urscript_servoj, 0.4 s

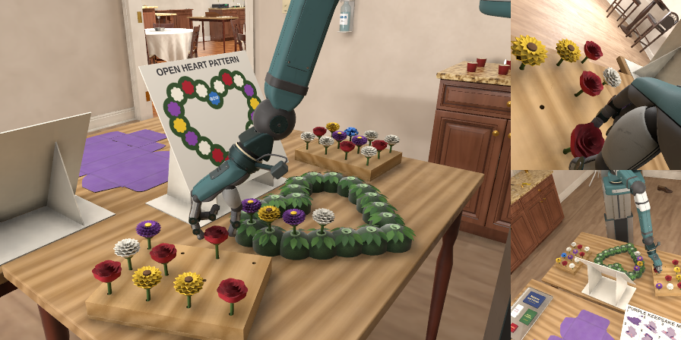R joints -15 88 74 -19 0, 637 175 94, 1 0 -100, 96 27 1, 27, tips 15 16 124, 15 73 125, 7 44 74. Torso joints 966. Camera 490 875 506, 9 -92 -38, -100 -9 -1
servoj([-0.2694, 1.5305, 1.2919, -0.3349, 0.0001])
rq_move(183)
set_thumb([0.015, 0.016, 0.124])
set_index([0.015, 0.073, 0.125])
set_middle([0.007, 0.044, 0.074])
set_torso([0.966])

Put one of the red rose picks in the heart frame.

servoj([-0.2614, 1.2960, 1.5990, -0.4029, 0.0016])
rq_move(224)
set_thumb([0.015, 0.023, 0.123])
set_index([0.016, 0.068, 0.124])
set_middle([0.007, 0.044, 0.069])
